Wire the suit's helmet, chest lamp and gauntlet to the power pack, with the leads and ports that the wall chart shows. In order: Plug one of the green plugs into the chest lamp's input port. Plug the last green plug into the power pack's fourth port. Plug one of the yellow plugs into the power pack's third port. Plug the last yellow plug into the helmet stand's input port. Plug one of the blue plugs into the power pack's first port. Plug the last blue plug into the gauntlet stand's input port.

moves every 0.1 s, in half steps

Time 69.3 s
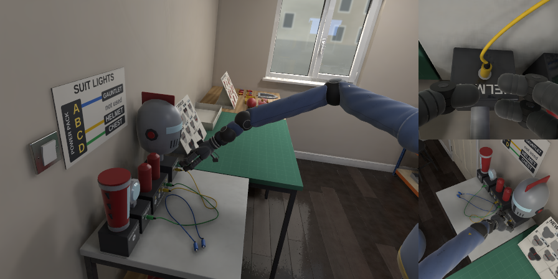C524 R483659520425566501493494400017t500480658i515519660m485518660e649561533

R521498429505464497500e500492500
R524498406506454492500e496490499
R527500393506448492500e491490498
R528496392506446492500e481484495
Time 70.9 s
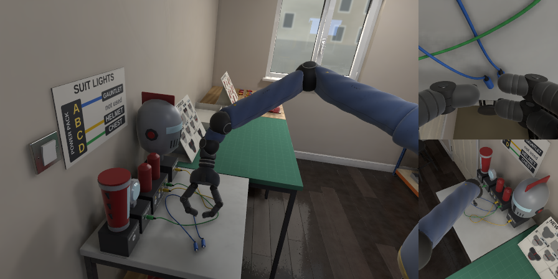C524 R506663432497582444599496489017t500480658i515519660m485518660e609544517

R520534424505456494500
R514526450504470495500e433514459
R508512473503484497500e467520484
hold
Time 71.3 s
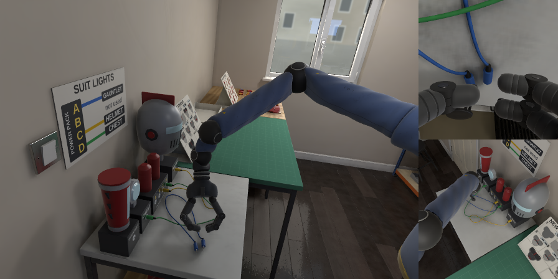C524 R509668423509584446600494507017t500480658i515519660m485518660e595545509

hold
hold
hold
hold
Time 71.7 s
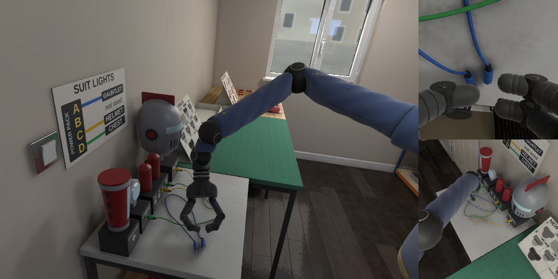C524 R509668423510584446600493507017t500480658i515519660m485518660e595545508

R500498497
hold
hold
hold
R503506487
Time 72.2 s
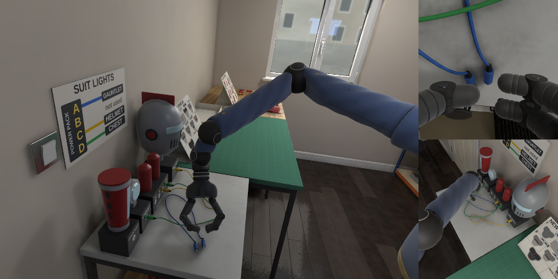C524 R509668423510584446600493507017t500480658i515519660m485518660e595545508

R504516475
R504522475
R504522483
R502522491
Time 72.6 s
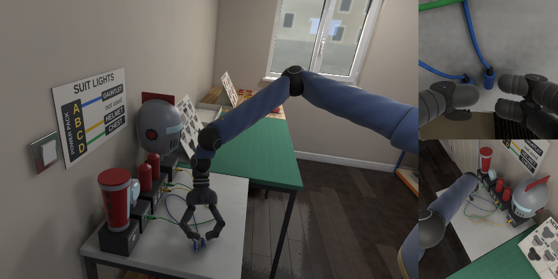C524 R509673419510584446599493507017t500480658i515519660m485518660e593548507

R501518496
R501514498
R501512498
hold
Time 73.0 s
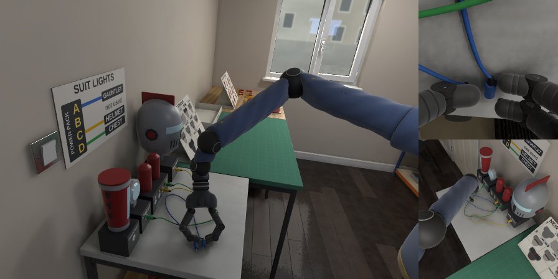C524 R509676419509584446600494507015t500481657i515519659m485518660e592550507

R503504497
Rt500499502i500500501
hold
Ri500500502
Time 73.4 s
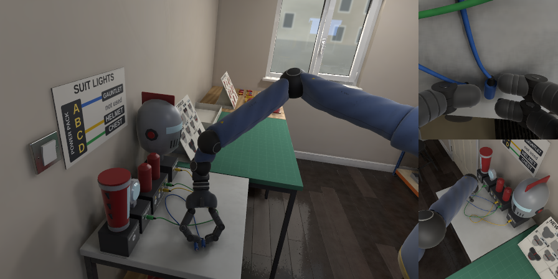C524 R509676419509584446600494507015t500481658i515519659m485518660e592550507

Rt500498502
hold
Rt500503501i500497501m500496500
Rt500504500i500496501m500495500
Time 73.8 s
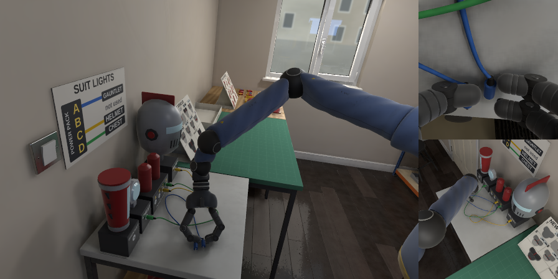C524 R509676419509584446600493507013t500482659i515518659m485517660e592550507

Rt500505500m500495500
Rt500504500i500496501m500495500
Rt500504500i500496501m500495500
Rt500503500m500495500
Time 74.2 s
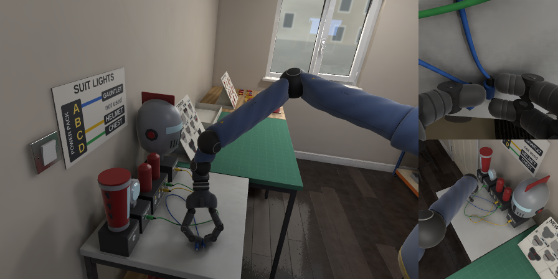C524 R509676419510584446600493507004t500486659i515515659m485511660e592550507

Rt500499499i500501501m500495500
Rt500498499m500495500
Rm500495500
Rt500503499i500499501m500498499
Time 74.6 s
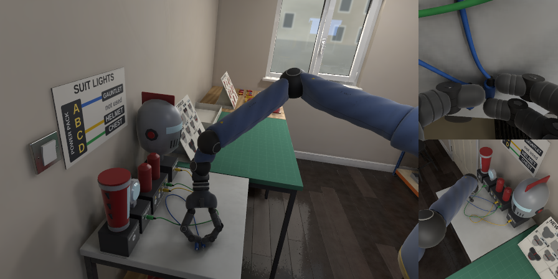C524 R509676419510584446600493507003t500485658i515516659m485505660e591550507

Rt500511495i500493498m500494496
Rt500517490i500487495m500489492
Rt500518488i500484493m500488492
R503494497t500518488
